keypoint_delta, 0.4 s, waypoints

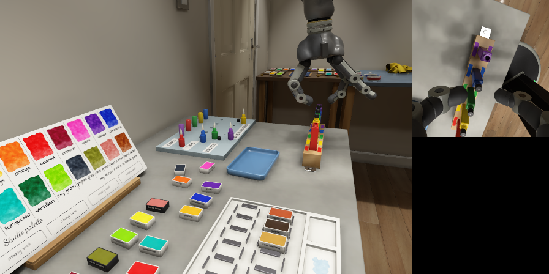R 307 176 754, 10 99 -2, 98 -11 -16, 37, tips 0 -30 166, 30 122 160, 0 30 169, -30 119 162. Base. Camera 302, -1 34 94, 100 4 0

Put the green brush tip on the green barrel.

R500500500387512519613488481t500438510i500504497m500561509r500505494 B500500500
